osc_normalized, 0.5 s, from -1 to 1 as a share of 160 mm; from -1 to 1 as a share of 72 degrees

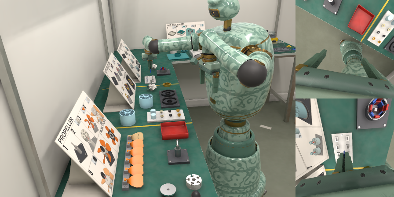R 328 -667 93, 0 0 -100, -99 10 0, 4. L 292 192 260, 0 0 -100, 0 -100 0, 110. Base. Camera 821 1161 716, -22 -88 -42, -96 27 -7

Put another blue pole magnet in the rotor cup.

[-0.603, -0.411, 0.001, 0.004, 0.005, 0.310, 1.00, 0.000, 0.000, 0.000, 0.000, 0.000, 0.000, -1.00, 0.000, 0.000, 0.000]
